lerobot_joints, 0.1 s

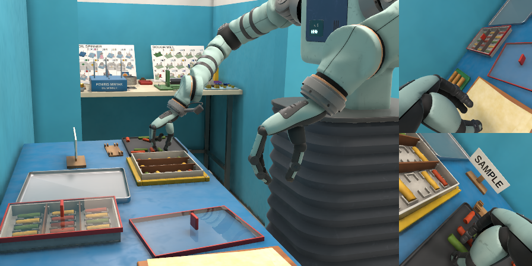R joints 31 70 -66 107 30 -47 85, 419 -317 817, 0 0 -100, 100 7 0, 8, tips 13 25 104, 13 54 106, 6 37 62. L joints 14 103 -41 117 71 -27 42, 387 430 964, 0 0 -100, -98 17 0, 22, tips 13 -22 105, 17 -56 105, 3 -57 105. Torso joints 326. Base. Camera 673 1021 1166, -26 -94 -22, -96 26 2
{"right_j1.pos": 30.8, "right_j2.pos": 70.0, "right_j3.pos": -66.3, "right_j4.pos": 107.5, "right_j5.pos": 30.3, "right_j6.pos": -47.1, "right_j7.pos": 85.2, "right_grip.pos": 10, "right_thumb_x.pos": 12.5, "right_thumb_y.pos": 25.0, "right_thumb_z.pos": 104.0, "right_index_x.pos": 12.5, "right_index_y.pos": 54.2, "right_index_z.pos": 105.8, "right_middle_x.pos": 5.6, "right_middle_y.pos": 36.7, "right_middle_z.pos": 62.1, "left_j1.pos": 14.1, "left_j2.pos": 102.5, "left_j3.pos": -41.4, "left_j4.pos": 116.6, "left_j5.pos": 70.9, "left_j6.pos": -26.7, "left_j7.pos": 41.6, "left_grip.pos": 27, "left_thumb_x.pos": 12.8, "left_thumb_y.pos": -22.2, "left_thumb_z.pos": 104.6, "left_index_x.pos": 17.5, "left_index_y.pos": -56.1, "left_index_z.pos": 105.5, "left_middle_x.pos": 3.5, "left_middle_y.pos": -56.7, "left_middle_z.pos": 105.4, "t1.pos": 325.6, "forward.pos": 0.0, "left.pos": 0.0, "turn_left.pos": 0.0}

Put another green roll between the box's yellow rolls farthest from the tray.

{"right_j1.pos": 30.8, "right_j2.pos": 70.0, "right_j3.pos": -66.4, "right_j4.pos": 107.4, "right_j5.pos": 30.3, "right_j6.pos": -47.1, "right_j7.pos": 85.2, "right_grip.pos": 7, "right_thumb_x.pos": 12.5, "right_thumb_y.pos": 26.0, "right_thumb_z.pos": 105.0, "right_index_x.pos": 13.5, "right_index_y.pos": 49.2, "right_index_z.pos": 105.7, "right_middle_x.pos": 5.5, "right_middle_y.pos": 36.6, "right_middle_z.pos": 61.6, "left_j1.pos": 14.1, "left_j2.pos": 102.5, "left_j3.pos": -41.4, "left_j4.pos": 116.6, "left_j5.pos": 70.9, "left_j6.pos": -26.7, "left_j7.pos": 41.6, "left_grip.pos": 27, "left_thumb_x.pos": 12.8, "left_thumb_y.pos": -21.7, "left_thumb_z.pos": 104.9, "left_index_x.pos": 17.5, "left_index_y.pos": -56.2, "left_index_z.pos": 105.5, "left_middle_x.pos": 3.5, "left_middle_y.pos": -57.1, "left_middle_z.pos": 105.3, "t1.pos": 325.6, "forward.pos": 0.0, "left.pos": -0.1, "turn_left.pos": 0.0}
